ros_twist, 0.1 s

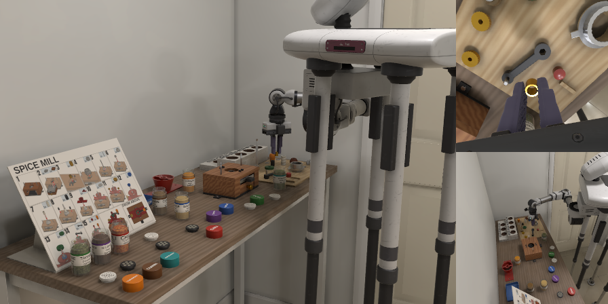R 601 -140 117, 1 0 -100, -31 -95 0, 15. Base. Camera -942 1361 620, 76 -61 -23, -63 -78 0

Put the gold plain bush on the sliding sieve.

twist: {linear: {x: -0.012, y: 0.238, z: 0.058}, angular: {x: 0.02, y: 0.02, z: 0.25}}
gripper: {position: 0.000}
cmd_vel: {linear: {x: 0.000, y: 0.000}, angular: {z: 0.00}}
